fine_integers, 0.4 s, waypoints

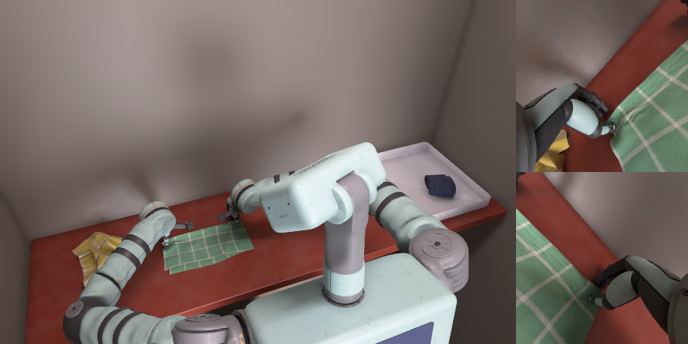R 607 26 16, 0 0 -100, 100 0 0, 19, tips 13 24 105, 18 56 106, 3 56 106. L 607 240 16, 0 0 -100, -100 0 0, 20, tips 13 -23 105, 18 -56 105, 4 -56 106. Base. Camera -274 274 947, 73 -27 -63, -35 -94 -1
60655,2638,1606,-22183,-22212,-15,1944,1268,2378,10463,1781,5591,10564,321,5572,10556,60746,23976,1648,22207,-22202,9,1968,1279,-2324,10472,1760,-5553,10522,351,-5551,10556,0,0,0

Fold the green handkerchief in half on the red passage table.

60576,2631,3066,-21838,-22547,10,2056,1272,2201,10471,1799,5571,10548,314,5584,10547,60715,23975,2873,21854,-22528,5,2084,1262,-2271,10444,1758,-5607,10516,360,-5643,10566,-2,12,3
